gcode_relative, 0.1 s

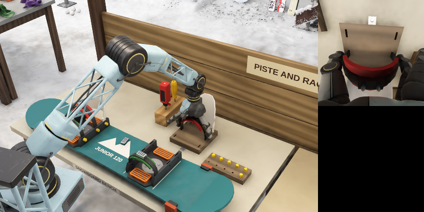R 736 -373 59, -1 1 -100, 28 96 1, 152, tips 0 -90 176, 30 125 157, 0 87 178, -30 125 157. Base. Camera -652 -810 1239, 75 33 -58, 36 -93 -6

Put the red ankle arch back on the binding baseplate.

G91 G1 X0.0 Y0.0 Z0.0 A0.0 B0.0 C0.0 S141.7
M100 (thumb) 0.0 3.8 0.3
M100 (middle) 0.0 -4.1 0.3
